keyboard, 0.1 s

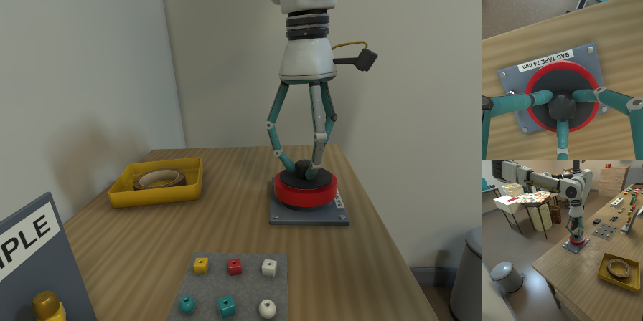R 95 200 449, 0 100 0, -80 0 -59, 29, tips 0 -21 199, 18 10 199, -19 11 199. Base. Camera 270, -3 37 93, 100 8 0

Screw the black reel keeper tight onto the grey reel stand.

> x15
